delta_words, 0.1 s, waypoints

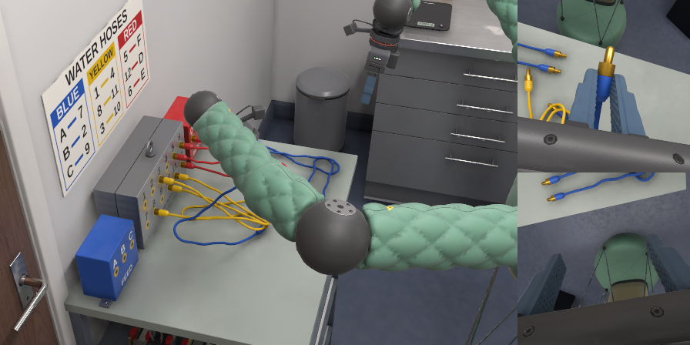R 270 937 1461, -18 97 -13, 26 18 95, 81. L 32 1001 1221, 67 73 -11, -17 1 -99, 14. Base. Camera 1238, 0 63 78, 100 -1 0

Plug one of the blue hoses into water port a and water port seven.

R right 1 tipaway 0 L left 20 up 100 near 10 tipaway 4 cw 35 tipleft 9 close 14 B500500500
